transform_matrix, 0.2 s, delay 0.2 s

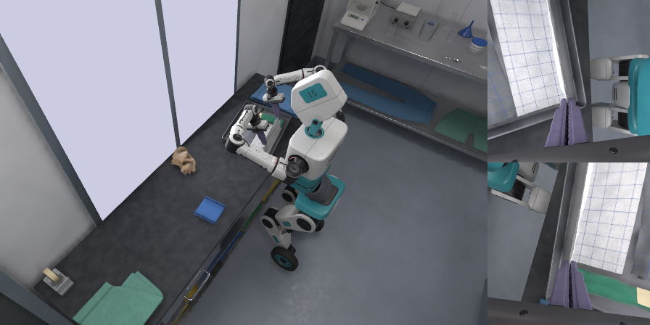R 405 -266 101, -40 0 -92, 89 22 -39, 2. L 354 -20 105, -36 -16 -92, -91 -16 39, 2. Base. Camera -290 1231 1639, 33 -53 -78, -81 -58 6
right matrix: -0.203 0.895 -0.398 0.405 0.975 0.221 0.000 -0.266 0.088 -0.388 -0.917 0.101; gripper: 0.002
left matrix: 0.205 -0.909 -0.362 0.354 -0.975 -0.156 -0.161 -0.020 0.090 0.386 -0.918 0.105; gripper: 0.002
base: 0.000 0.000 0.000

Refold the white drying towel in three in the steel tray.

right matrix: -0.202 0.873 -0.445 0.427 0.976 0.216 -0.018 -0.261 0.081 -0.438 -0.895 0.086
left matrix: 0.202 -0.888 -0.414 0.376 -0.976 -0.145 -0.164 -0.016 0.085 0.437 -0.896 0.090; gripper: 0.005
